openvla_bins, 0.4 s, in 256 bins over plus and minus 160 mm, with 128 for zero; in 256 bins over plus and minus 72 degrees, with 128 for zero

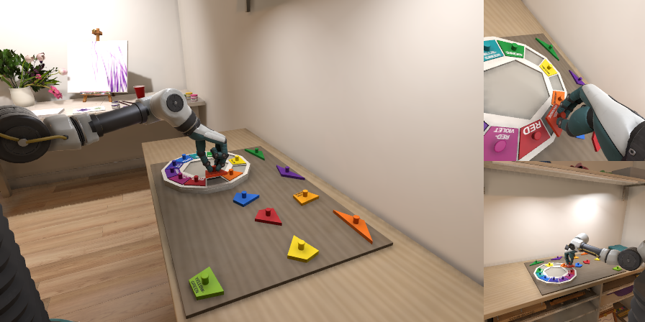R -82 16 813, 9 95 31, 85 -24 47, 5, tips 15 35 124, 23 56 125, 6 55 125, -10 41 64, -21 39 58. Base. Camera 407, -3 -92 -39

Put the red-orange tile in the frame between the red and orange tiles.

128 134 131 128 128 128 4 128 128 128 128 128 128 128 128 128 128 128 128 128 128 128 128 128 128
